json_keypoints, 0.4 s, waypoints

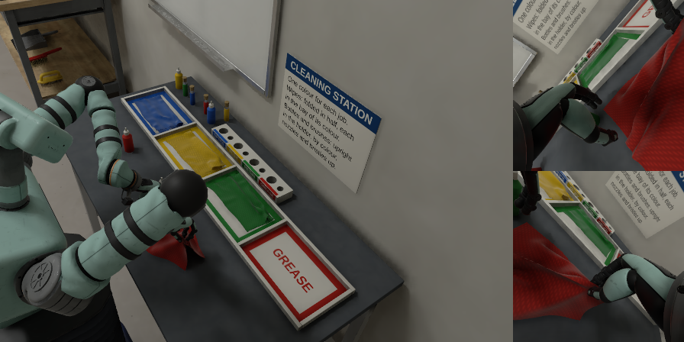R 426 -92 88, 0 1 -100, 100 -1 0, 2, tips 12 31 104, 17 43 106, 3 49 105. L 419 82 78, 0 0 -100, -100 1 0, 53, tips 12 -6 104, 18 -72 105, 4 -72 105. Base. Camera 104 -780 1066, 47 56 -68, 80 -59 7
{"right": {"points": [425.4, -92.6, 207.7, 414.8, -91.6, 87.7, 436.9, -91.9, 87.8], "thumb": [12.0, 31.4, 104.3], "index": [17.5, 43.2, 105.5], "middle": [3.0, 49.0, 104.9]}, "left": {"points": [419.0, 82.4, 198.0, 382.4, 82.4, 78.0, 455.8, 81.9, 78.1], "thumb": [12.5, -6.0, 104.0], "index": [18.0, -71.9, 105.2], "middle": [3.5, -72.1, 105.0]}, "base": [0.0, 0.0, 0.000]}

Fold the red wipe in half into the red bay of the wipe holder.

{"right": {"points": [422.1, -92.7, 210.0, 412.6, -91.8, 90.0, 432.6, -92.0, 90.1], "thumb": [12.4, 33.6, 103.7], "index": [17.6, 40.7, 104.8], "middle": [2.9, 48.9, 104.9]}, "left": {"points": [416.3, 85.8, 195.3, 386.1, 80.2, 75.3, 448.0, 80.3, 75.6], "thumb": [12.5, -12.0, 104.0], "index": [18.0, -66.9, 105.2], "middle": [3.5, -67.1, 105.0]}}
